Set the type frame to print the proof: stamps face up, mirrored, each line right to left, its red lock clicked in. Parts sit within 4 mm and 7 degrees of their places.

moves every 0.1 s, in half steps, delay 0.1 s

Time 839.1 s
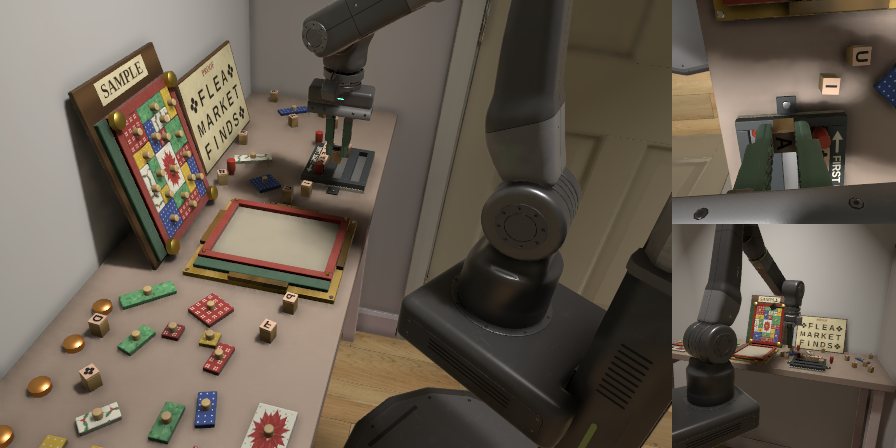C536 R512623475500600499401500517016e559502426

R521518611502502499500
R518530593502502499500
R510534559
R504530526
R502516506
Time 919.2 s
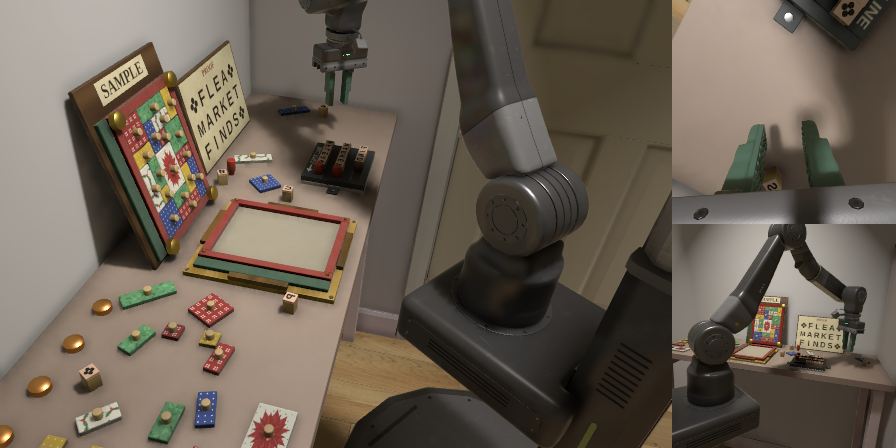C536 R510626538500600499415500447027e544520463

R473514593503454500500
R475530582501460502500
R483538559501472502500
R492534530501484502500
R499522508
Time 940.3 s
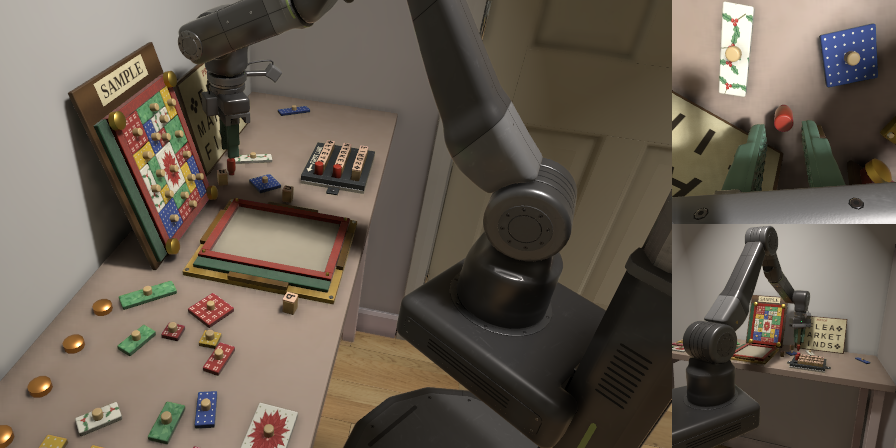C536 R460633484500600500546500411027e522521438

hold
R502508499
R502518499
R503526500
R503528500
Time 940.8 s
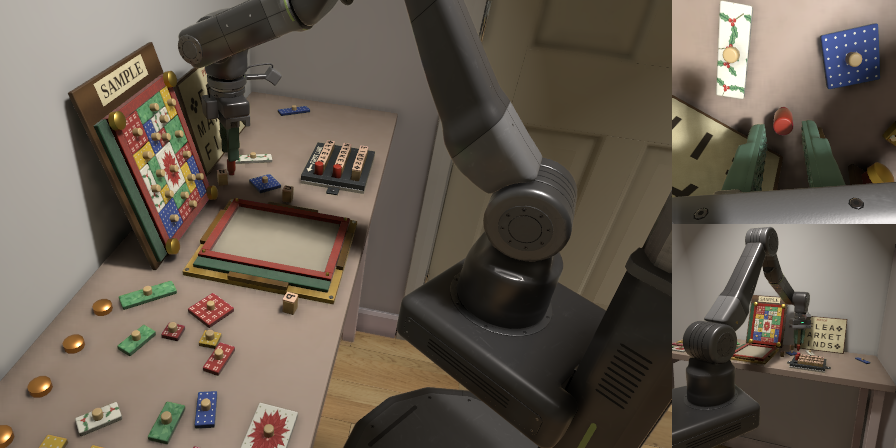C536 R460635484500600500546500411027e520522439

R503524500
R502516499500500500473
R502506499
hold
hold
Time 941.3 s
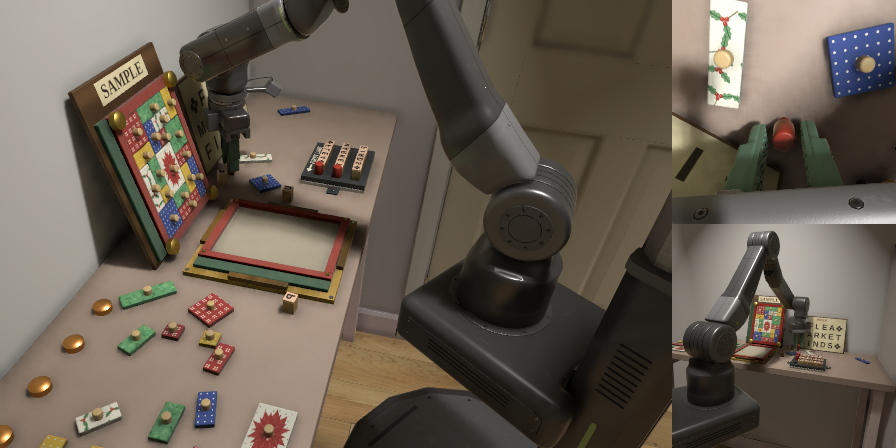C536 R460641484500600500546500411016e518524440

R503496500
R503484500
R504468499
R513442498500496500500
R528422497500488500500
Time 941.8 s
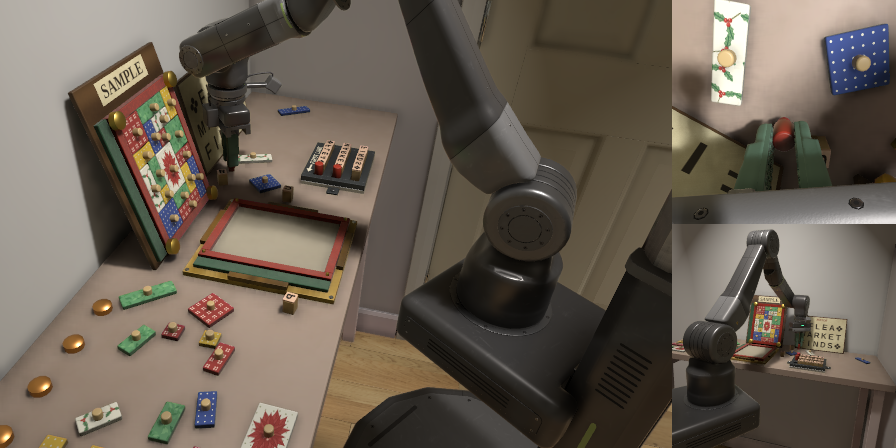C536 R460637484500600500546500411015e520523439

R560426494500476500500
R590446492500464500500
R609470491500456500500
R616488490500452500500
R618498489499450498500
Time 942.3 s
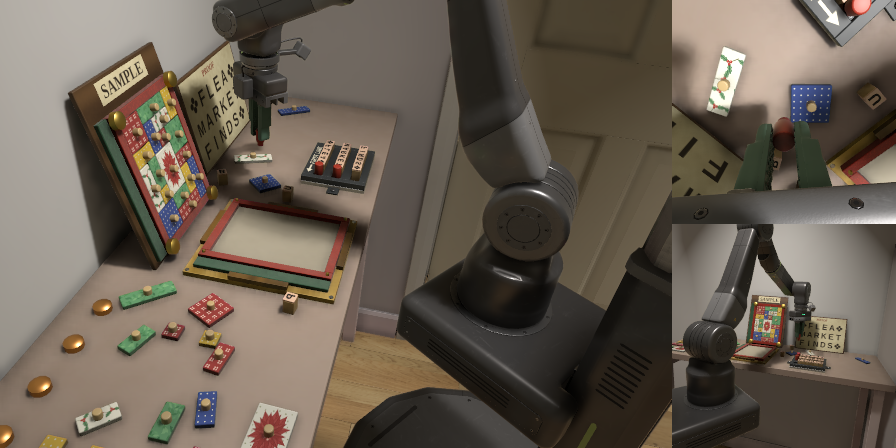C536 R478622482500600500567500426015e537511434

R618500489499450498500
R618502489500452500500
R618504489500452500500
R606518490502456499500
R586532493502464499500
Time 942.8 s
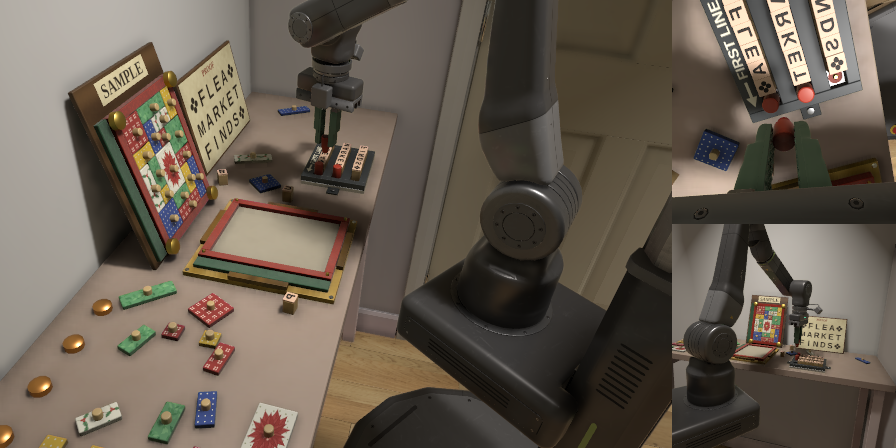C536 R509623480499600500593500463015e557503429

R553536494500478500500
R522530496500490500500
R506518498
hold
R500498500
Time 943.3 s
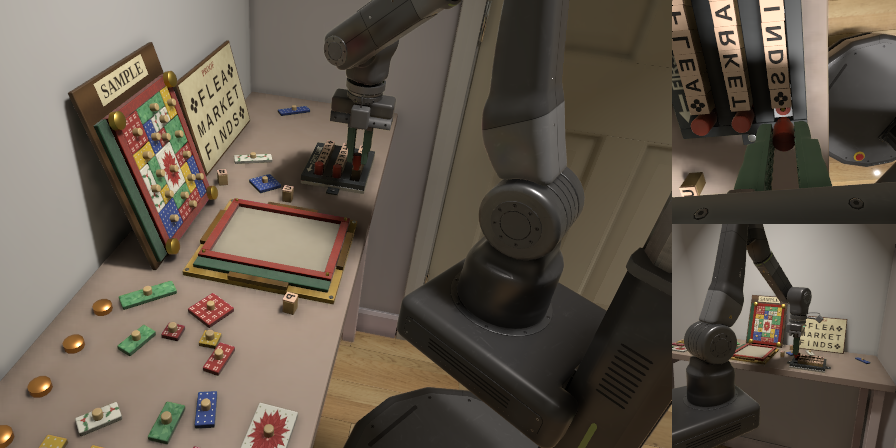C536 R522630479500600500598500481015e559503429

hold
R500500500
R500508500
R500516500
R500520500
R500520500
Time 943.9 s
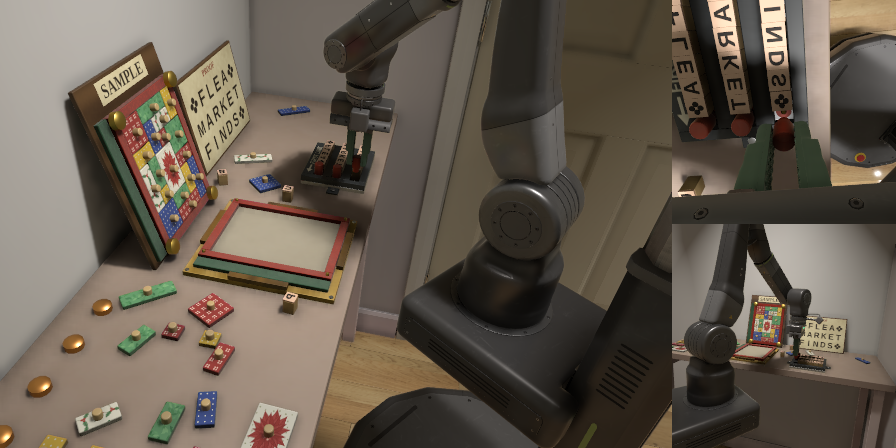C536 R522632479500600500598500481015e558503430

R500518500
R500516500
R502516499
R502516499
R502518499
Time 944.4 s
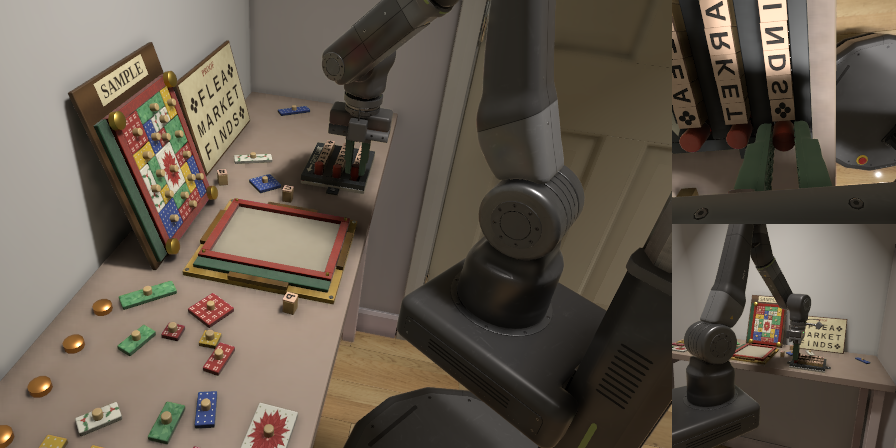C536 R521637479500600500598500481015e554505433

R500520500
R500520500
R500518500
hold
hold
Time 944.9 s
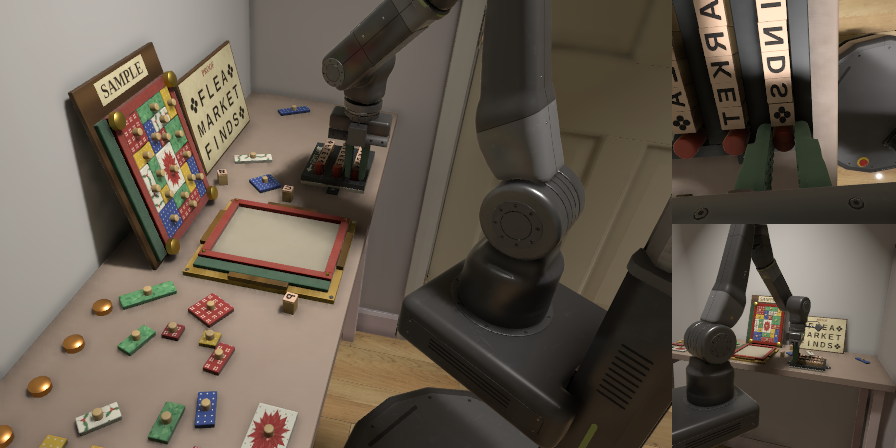C536 R521639479500600500598500481015e552505434

R502512499
R502506499
R502500499
R502496499
hold
hold
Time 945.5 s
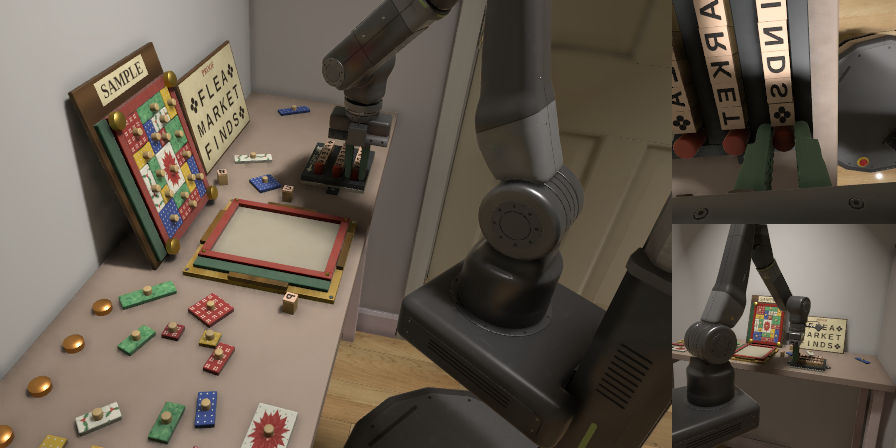C536 R521639479500600500598501481015e553505434

R500494500499500498511
hold
hold
hold
R502498499
R502488499
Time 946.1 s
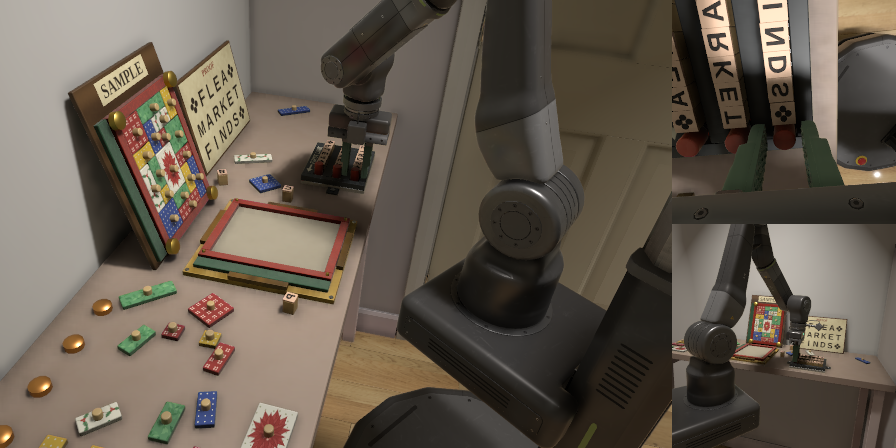C536 R521638479500600500598500481026e553505434

R502470499
R500442493
R498420484
R491414460
R482420434
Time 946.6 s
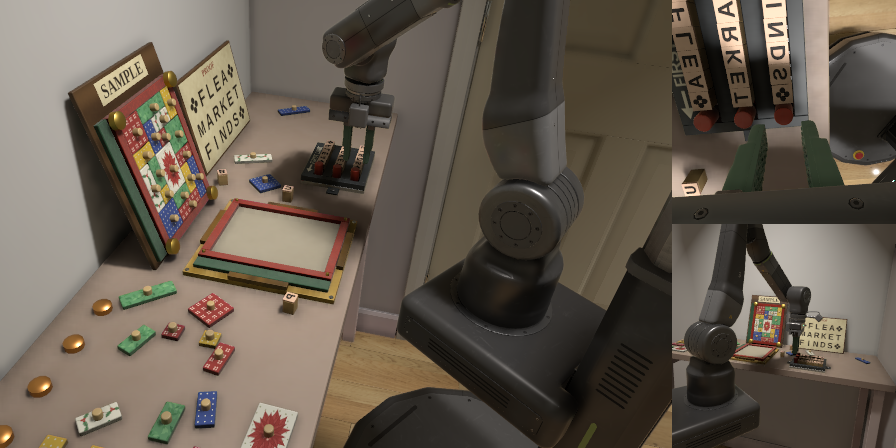C536 R521627478500600500598500481026e561502427

R477438420
R478456422
R484472440
R489484461
R494494482
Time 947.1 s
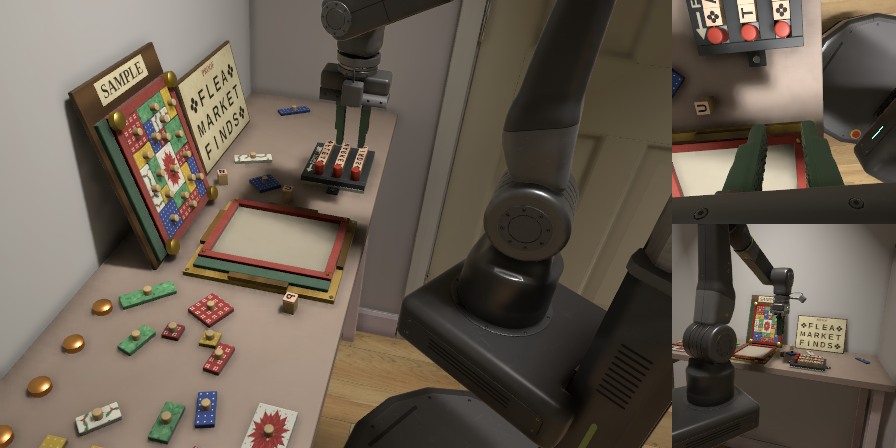C536 R516611460500600500598500481026e576499414

hold
R502500499
hold
hold
R500500500
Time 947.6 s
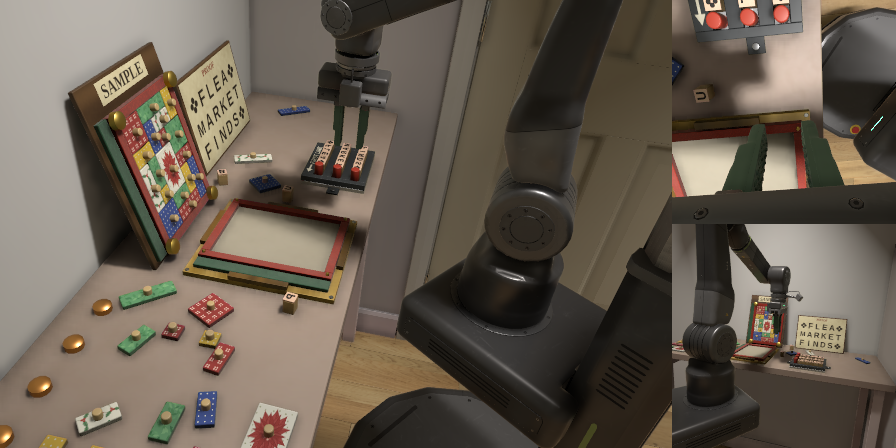C536 R516611457500600500598500481026e577499413

hold
hold
hold
hold
hold
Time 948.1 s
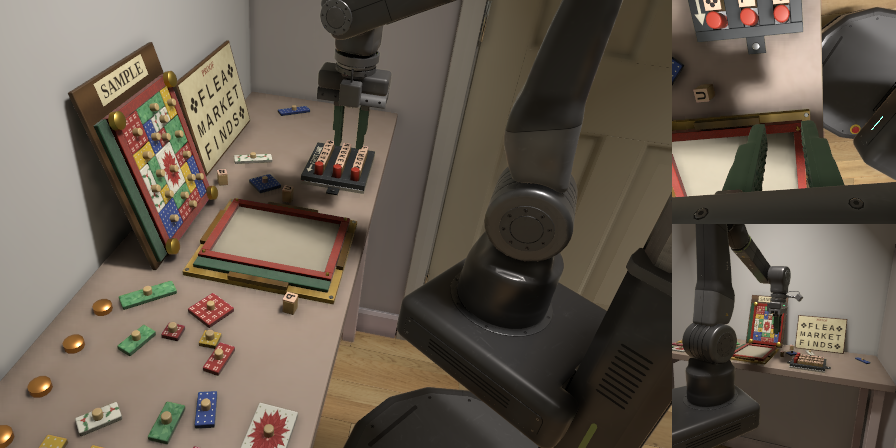C536 R516611457500600500598500481026e577499413

done
